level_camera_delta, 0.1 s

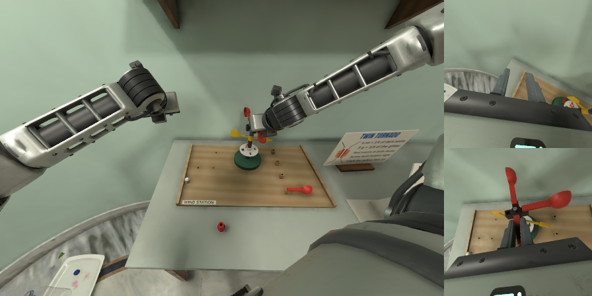R 129 319 454, -13 71 70, 98 1 18, 11. L -193 246 435, -21 65 74, 96 0 27, 35. Base. Head -26 43. Camera 547, 0 68 73, 100 0 0

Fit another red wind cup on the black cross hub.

R500511501498500500489 L500500501500500500500 B500500500
